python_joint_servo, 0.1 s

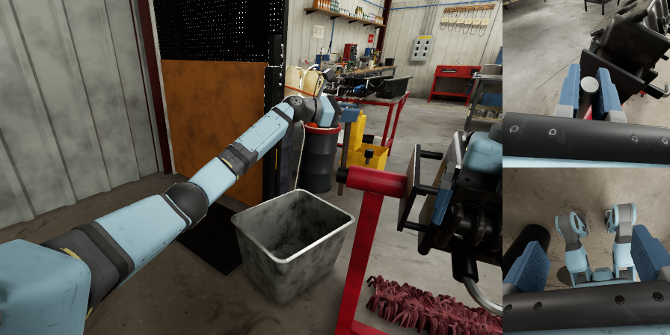R joints 105 18 -84 98 -74 98 -97, 513 -3 1032, 0 0 -100, 0 -100 0, 94. L joints 69 28 -32 57 102 -48 -66, 890 306 1060, 67 -74 -8, -73 -63 -28, 17. Torso joints 116. Camera 140 59 1220, 70 58 -41, 64 -77 0
right.servo_j([1.840, 0.305, -1.464, 1.712, -1.286, 1.716, -1.700])
right.gripper.move(0.094)
left.servo_j([1.211, 0.490, -0.550, 0.999, 1.777, -0.845, -1.151])
left.gripper.move(0.017)
torso.move(0.116)

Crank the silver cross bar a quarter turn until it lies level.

right.servo_j([1.843, 0.306, -1.462, 1.715, -1.285, 1.717, -1.697])
left.servo_j([1.139, 0.520, -0.515, 1.106, 1.814, -0.905, -1.308])
left.gripper.move(0.000)
